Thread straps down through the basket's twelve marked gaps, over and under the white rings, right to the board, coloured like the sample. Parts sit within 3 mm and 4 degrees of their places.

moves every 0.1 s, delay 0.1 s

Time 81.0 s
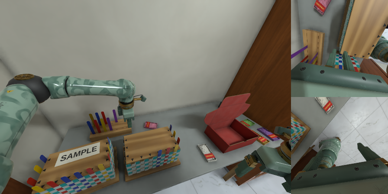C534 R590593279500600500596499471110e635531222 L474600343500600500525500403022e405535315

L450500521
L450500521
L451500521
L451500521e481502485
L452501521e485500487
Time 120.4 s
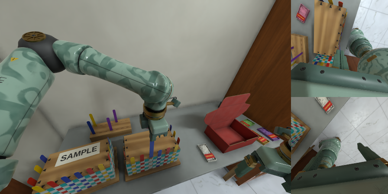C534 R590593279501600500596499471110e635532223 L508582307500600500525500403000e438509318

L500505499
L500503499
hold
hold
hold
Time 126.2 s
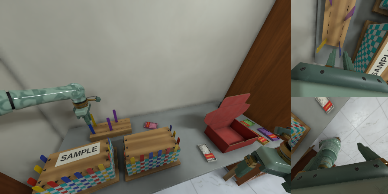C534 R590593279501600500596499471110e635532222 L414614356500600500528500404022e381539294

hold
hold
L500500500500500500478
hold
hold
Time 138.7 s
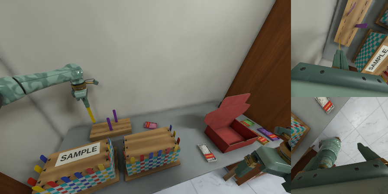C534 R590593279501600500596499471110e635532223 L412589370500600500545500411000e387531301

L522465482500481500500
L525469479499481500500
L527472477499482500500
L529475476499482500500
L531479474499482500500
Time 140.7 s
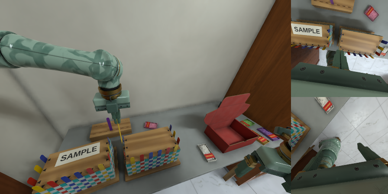C534 R590593279501600500596499471110e635532223 L474575318499600500597501524000e405504304

L500510499
L500506499
L500503500
hold
hold
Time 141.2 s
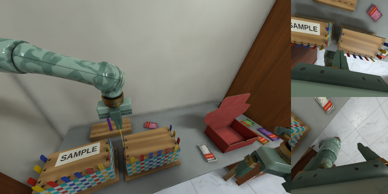C534 R590593279501600500596499471110e635532222 L474579318500600500597500525000e405505305

hold
L500501499
L500502498
L500504498
L500505499
L500505500
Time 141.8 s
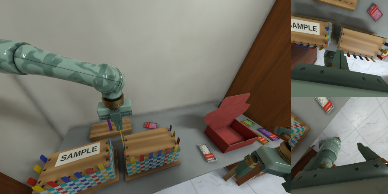C534 R590593279501600500596499471110e635532223 L474580318500600500597500525000e405506306

L501505500
L501505500
L501505500
L500505499
L500504499
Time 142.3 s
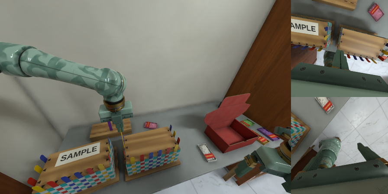C534 R590593279501600500596499471110e635532222 L475583318500600500597500525000e406507307

hold
hold
hold
L499511500
L499524500
L500537499e501525513
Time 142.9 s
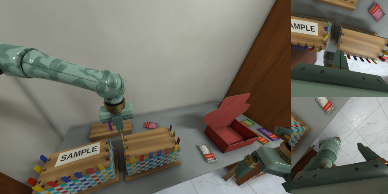C534 R590593279501600500596499471110e635532223 L474587318500600500597500525000e407510309

L500545499e504530515
L500546499e507530514
L500540500e504528511
L500528500e500524507
Re500501500 L499517499e499518504
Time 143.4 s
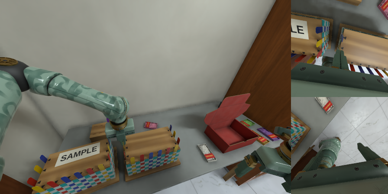C534 R590593279501600500596499471110e635532223 L475609318500600499597500525000e409525315

L500508500e499509501
L500504500e501504501
Le499500500
hold
hold
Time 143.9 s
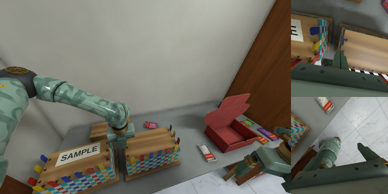C534 R590593279501600500596499471110e635532223 L475613318500600500597500525000e409528316

hold
L500500499500499500522
L500499499
L500497500
L500494500
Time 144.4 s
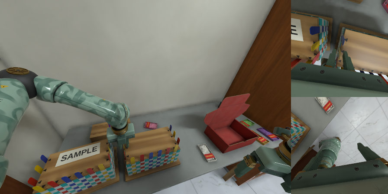C534 R590594279501600500596499471110e635532223 L475613318500600500597500526022e409528316

L500485500
L499474499500500500538
L497460499
L492451498
L483449495
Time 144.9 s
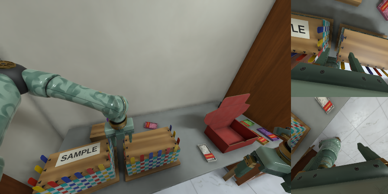C534 R590594279501600500596499471110e635532223 L474600318500600500597500526060e404519311

L475453493
L475464493
L480476494
L489488497
L496496499
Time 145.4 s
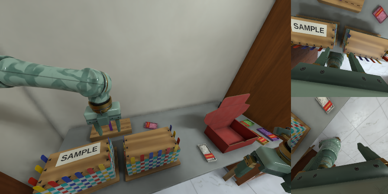C534 R590594279501600500596499471110e635532223 L463580315501600500597499526060e392515300

hold
hold
hold
hold
hold
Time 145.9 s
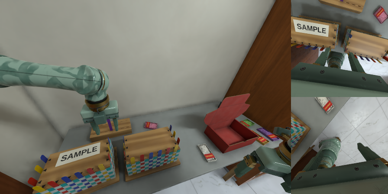C534 R590594279501600500596499471110e635532223 L463580315500600500597500526060e392514300

hold
hold
hold
hold
hold
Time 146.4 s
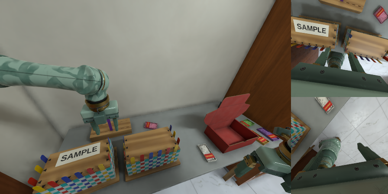C534 R590594279501600500596499471110e635532223 L463580315500600500597500526060e392514300

done
